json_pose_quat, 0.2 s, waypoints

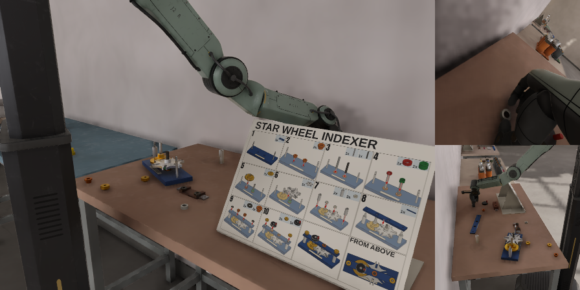R 702 -199 3, 0 0 -100, 34 -94 0, 18, tips 22 30 129, 23 83 130, 8 52 90, -14 49 79. Base. Camera -132 -821 442, 48 84 -27, 87 -50 -1
{"arm": {"position": [0.702, -0.199, 0.003], "rotation": [0.002, -0.985, -0.172, -0.001], "gripper": 0.018, "thumb": [0.022, 0.030, 0.129], "index": [0.023, 0.083, 0.130], "middle": [0.008, 0.052, 0.090], "ring": [-0.014, 0.049, 0.079]}, "base": [0.000, 0.000, 0.000]}

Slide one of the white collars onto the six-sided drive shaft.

{"arm": {"position": [0.701, -0.199, 0.003], "gripper": 0.011, "thumb": [0.022, 0.035, 0.129], "index": [0.023, 0.078, 0.130]}}
